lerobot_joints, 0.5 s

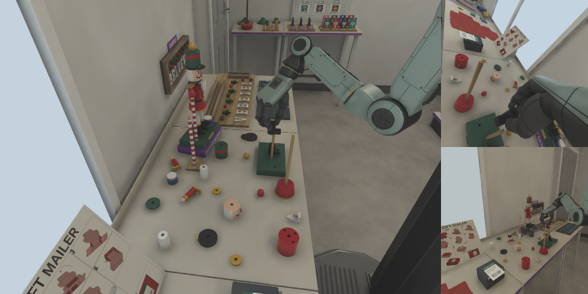R joints 45 6 105 38 -105 -75, 450 -192 211, 0 -1 -100, 73 68 -1, 20, tips 19 36 149, 31 75 150, 8 74 150, -13 51 67. Torso joints 841. Base. Camera 443 652 739, 18 -77 -61, -98 -20 -3
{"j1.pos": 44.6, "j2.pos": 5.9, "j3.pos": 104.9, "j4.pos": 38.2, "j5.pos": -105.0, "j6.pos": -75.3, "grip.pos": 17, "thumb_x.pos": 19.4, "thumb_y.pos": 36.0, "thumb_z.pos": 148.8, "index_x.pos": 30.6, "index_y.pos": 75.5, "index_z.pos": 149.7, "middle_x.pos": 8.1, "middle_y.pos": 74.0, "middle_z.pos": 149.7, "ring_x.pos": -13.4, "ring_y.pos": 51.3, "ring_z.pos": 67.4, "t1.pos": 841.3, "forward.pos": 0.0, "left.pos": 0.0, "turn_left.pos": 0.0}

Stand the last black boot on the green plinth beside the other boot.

{"j1.pos": 48.0, "j2.pos": 7.3, "j3.pos": 102.3, "j4.pos": 39.7, "j5.pos": -106.6, "j6.pos": -81.1, "grip.pos": 4, "thumb_x.pos": 19.0, "thumb_y.pos": 52.2, "thumb_z.pos": 144.5, "index_x.pos": 29.6, "index_y.pos": 69.0, "index_z.pos": 147.9, "middle_x.pos": 7.8, "middle_y.pos": 65.1, "middle_z.pos": 145.9, "ring_x.pos": -13.3, "ring_y.pos": 50.4, "ring_z.pos": 67.9, "t1.pos": 841.3, "forward.pos": -0.1, "left.pos": 0.0, "turn_left.pos": 0.0}
